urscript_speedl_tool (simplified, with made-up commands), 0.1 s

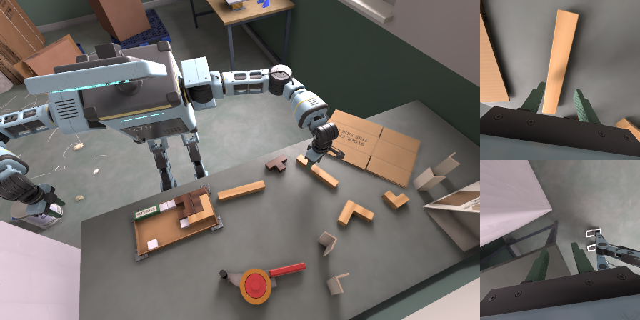R -799 828 351, -1 100 0, -20 0 98, 44. L 277 867 555, -1 100 -1, -76 -1 -65, 55. Base. Camera 1731, -5 82 56, 100 6 0

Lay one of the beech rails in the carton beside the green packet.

right: speedl(in_tool([0.000, 0.000, 0.000, 0.00, 0.00, 0.00]), a=5)
right: rq_move(152)
left: speedl(in_tool([0.009, -0.017, 0.013, -0.01, -0.09, -0.07]), a=5)
left: rq_move(127)
set_base([0.000, 0.000, 0.00])
